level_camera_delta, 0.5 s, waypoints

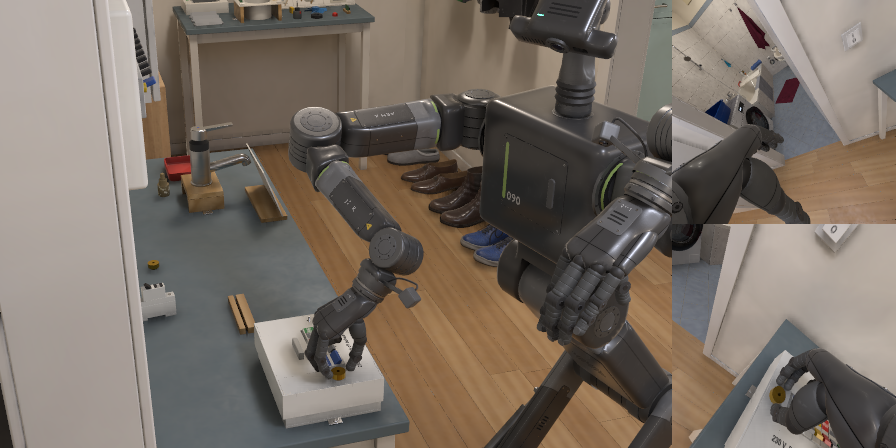R 10 894 1238, 0 100 0, -94 0 -34, 26, tips 14 26 124, 23 67 125, 6 67 125, -10 40 60, -21 40 54. L 289 544 865, 0 100 1, 85 0 52, 96, tips 15 12 123, 21 -106 124, 4 -106 125, -13 -107 122, -28 -104 102. Base. Camera 991, 0 45 89, 100 -1 0

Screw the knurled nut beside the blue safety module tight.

R500500500500387499502t501499500i500501501m501501501r500500506l500499505 L500500499 B500500500
